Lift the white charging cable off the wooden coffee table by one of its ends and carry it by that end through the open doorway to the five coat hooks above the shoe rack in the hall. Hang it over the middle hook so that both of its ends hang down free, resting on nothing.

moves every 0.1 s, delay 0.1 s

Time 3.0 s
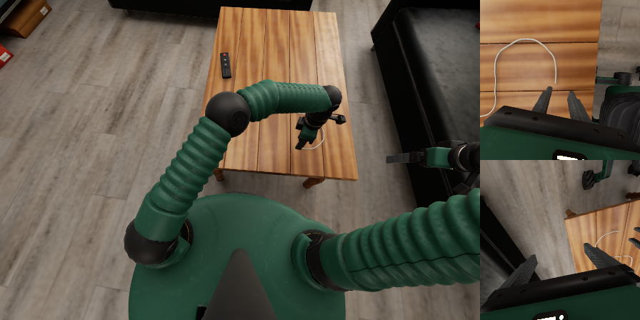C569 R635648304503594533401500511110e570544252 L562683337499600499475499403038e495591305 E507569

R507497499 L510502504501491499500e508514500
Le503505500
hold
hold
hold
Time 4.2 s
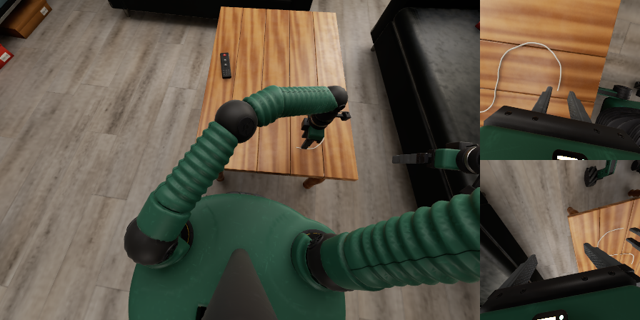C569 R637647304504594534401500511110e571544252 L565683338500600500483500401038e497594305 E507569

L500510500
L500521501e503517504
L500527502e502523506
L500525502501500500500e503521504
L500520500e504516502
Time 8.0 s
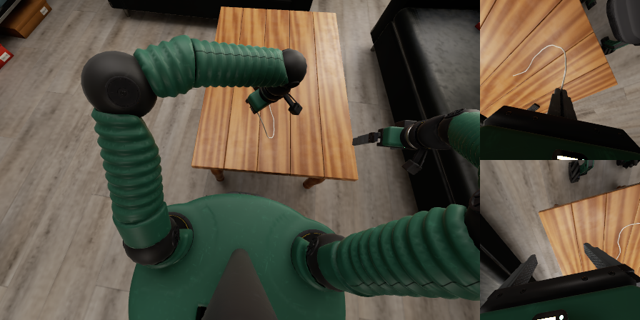C569 R606647321504594534401500511110e559541248 L508639352481592535415503447003e452555293 E507569

R475498512 L472444525514517508500e482479466
R475498513 L478442525516514505500e485480463
R475498513 L483441526517513504500e489482462
R476498513 L485439526517514504500e492484463
R475498513 L486439525517514504500e493487464
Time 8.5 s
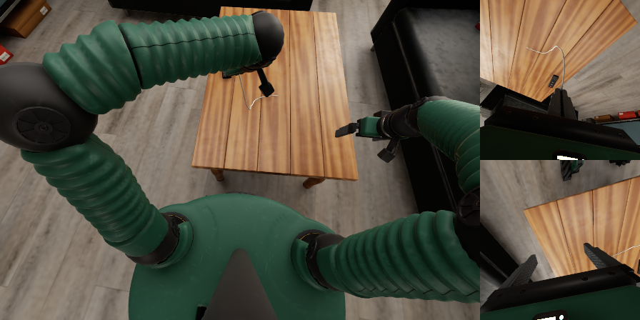C569 R594647327504594534401500511110e556541248 L497612365485578560404502472003e446546277 E507569

R475498513 L487439525517513503500e492491469
R475499513 L487438523517513503500e486496477
R476499513 L487436520517512502500e477501487
R475498513 L486435516517509501500
R476498512 L486434513517506499500
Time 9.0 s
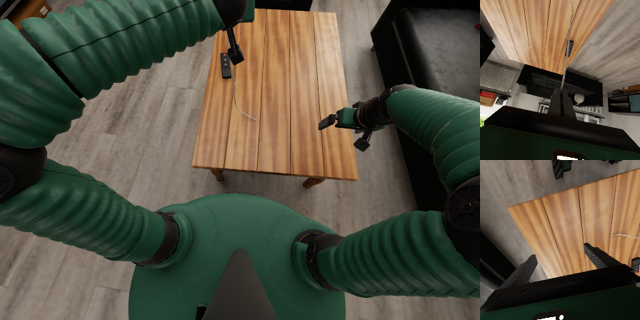C569 R581647334504594534401500511110e555541249 L490579378498556583400500497003e439542263 E507569

R478499511 L485433510517505499500
R481499510 L485433508517504498500
R484498508 L485435507517504498500
R487498506 L486438506516504498500
R491499504 L489449505513503499500
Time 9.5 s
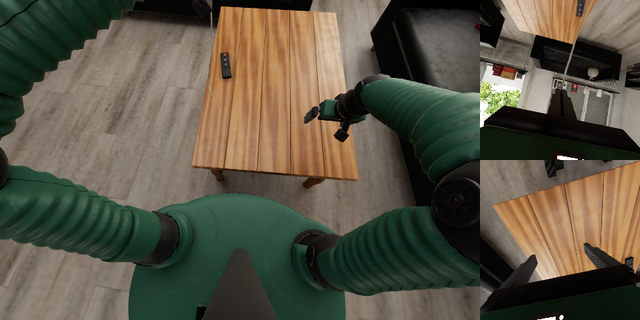C569 R570647340504594534401500511110e554541252 L483545383507529595400500507003e428544261 E507569

R494499503 L492463504509502499500
L496480502505501499500
R499498500 L499492500
L500497499501500499500
hold
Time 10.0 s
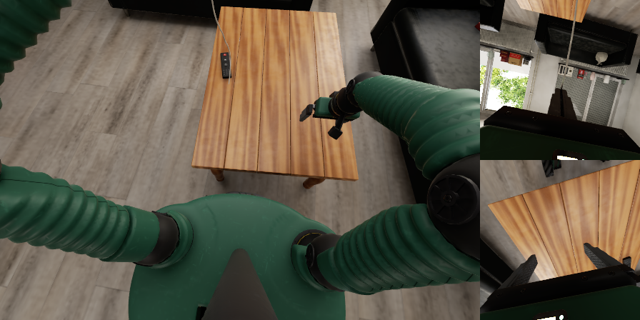C569 R568647342504594534401500511110e553541253 L479529385511516598401499511003e426545261 E507569

hold
hold
hold
R501499499 L500499498
hold
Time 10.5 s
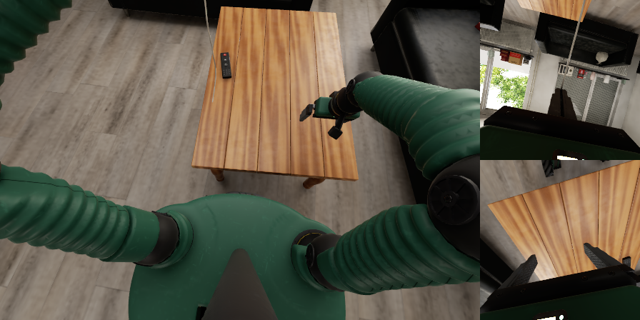C569 R567647342504594534401500511110e553541253 L479529385511515598401500511003e426545261 E507569

R501499499
L501499499
hold
hold
hold
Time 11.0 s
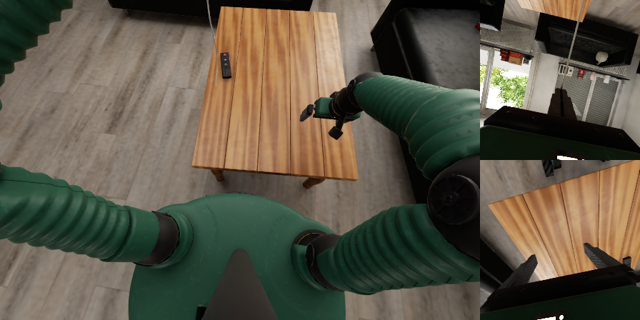C569 R568647341504594534401500511110e553541253 L479529385511515598401500511003e426545261 E507569

hold
L500498499
R500496499e500497501 L500495499e499497501
R500492499e500493501 L500492498e499494501
R500488500e500490501 L500489498e499490500
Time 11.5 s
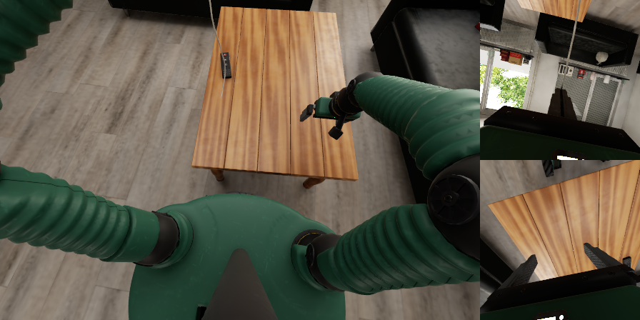C569 R568647341504594534401500511110e553541253 L479529385511515598401500511003e425545261 E507569

R500486500e501487501 L500486499e500487500
R500483499e501484501 L500482499e500483500
R500480499e500481501 L500479499e500481500
R500477499e500479500 L500477498e500479500
R500474499e500478499 L500474499e501479501
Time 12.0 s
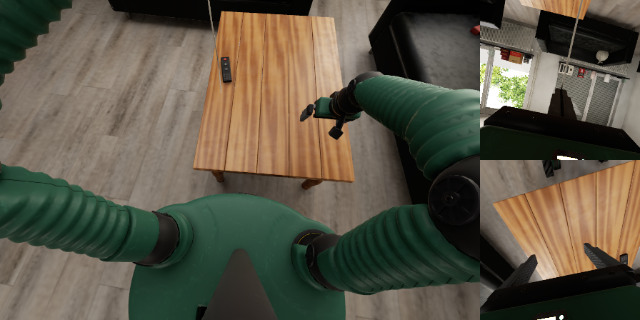C569 R568647342504594534401500511110e553540253 L479529385511515598401500511003e425544261 E507569

R500473499e499478498 L500472499e501479501
R500474499e499479499 L500474499e501479501
R500477500e500479501 L499478499e500479500
R500478500e501479501 L500478499e500479500
R500478499e500479500 L500477499e500479500
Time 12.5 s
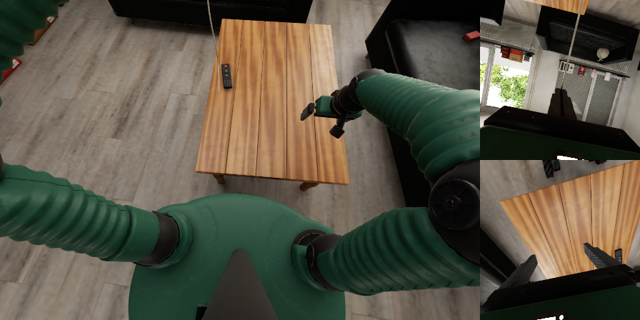C569 R568645342504594534401500511110e553541252 L479528385511515598401500511003e426545262 E507569

R500477499e500479500 L500477498e500479500
R500478499e500479501 L500479498e500479499
R500478499e500479501 L500478499e500479500
R500478499e500479500 L500477499e500479501
R500478499e500479501 L500477499e500479500
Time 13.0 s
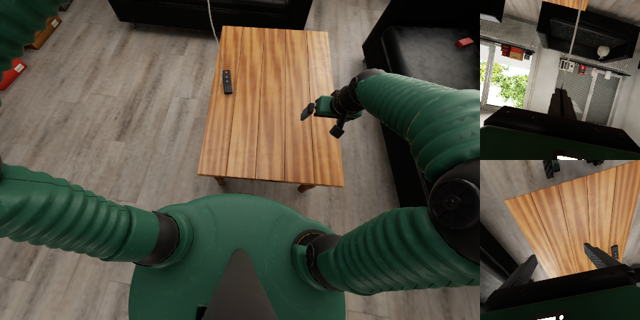C569 R568645341504594534401500511110e553541252 L479528385511515598401500511003e426545262 E507569

R500477499e500479501 L500477498e500479500
R500477499e500479501 L500477498e500479500
R500478500e501479501 L500478499e500479500
R500479500e501479502 L500479499e500479500
R500477499e500479501 L500477499e501479500
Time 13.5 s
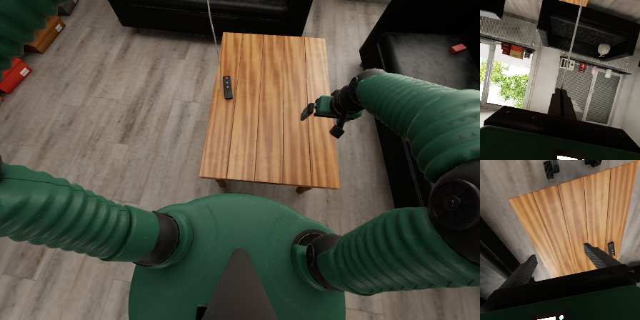C569 R568645342504594534401500511110e553541252 L479527385511515598401500511003e426546262 E507569

R500477499e500479500 L500477499e501479500
R500478499e500479501 L500478498e500479500
R500477499e500479501 L500477498e500479500
R500478499e500479500 L500477499e500479500
R500478499e500479501 L500478499e500479500
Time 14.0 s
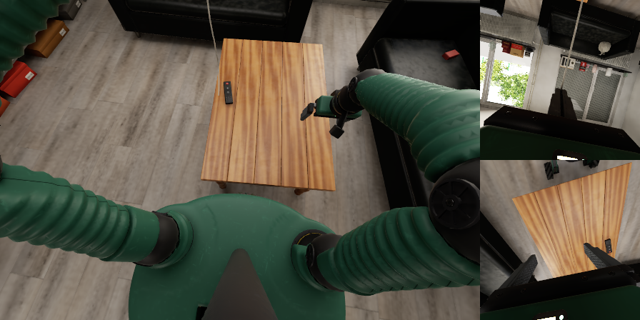C569 R568645341504594534401500511110e553540252 L479527385511515598401500511003e426544262 E507569

R500478499e500479501 L500477498e500479500
R500478499e500479501 L500477498e500479500
R500477499e500479500 L500477498e500479500
R500478499e501479501 L500478499e500479500
R500478499e501479501 L500478499e500479500
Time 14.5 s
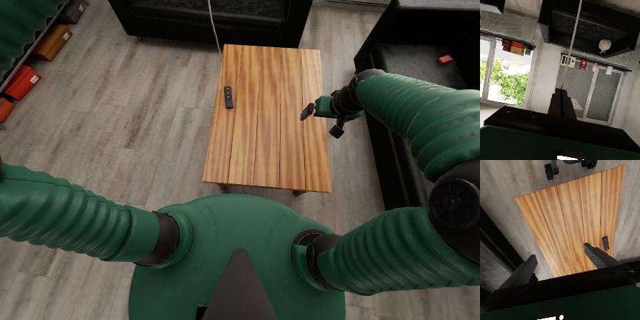C569 R568645341504594534401500511110e553541252 L479527385511516598401500511003e426545262 E507569

R500478499e500479501 L500478499e500479500
R500477499e500479501 L500477498e500479500
R500478499e500479501 L500478498e500479500
R501478499e500479501 L500477498e501479500
R500477499e500479501 L500477499e501479500
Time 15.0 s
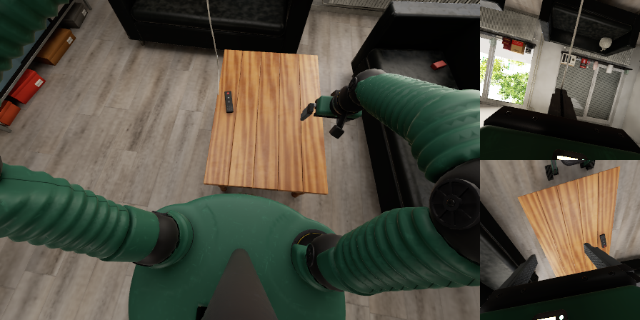C569 R568645341504594534401500511110e553541252 L479528385511516598401500511003e425546261 E507569

R500477499e500479501 L500477499e500479500
R500477499e500479501 L501477498e500479500
R500478499e500479501 L500478498e500479500
R500478499e500479501 L500478498e500479500
R500479499e501479501 L500478499e500479500
